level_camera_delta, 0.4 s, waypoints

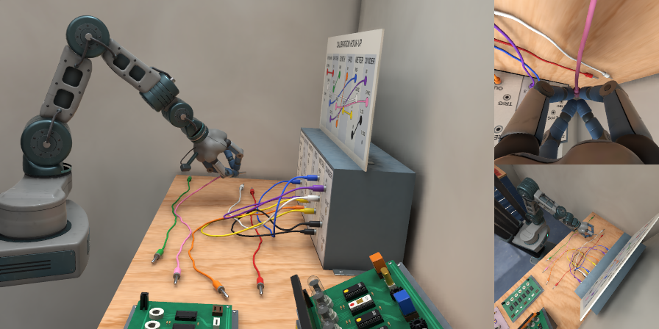R -20 341 1366, 60 67 44, -4 -53 85, 8, tips 0 -17 156, 18 0 156, 0 9 152, -9 0 151. Base. Camera 447, 1 23 97, 100 -6 0

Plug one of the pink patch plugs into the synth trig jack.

R559497445500546500492t500516491i475500485m500486490r514500490 B500500500
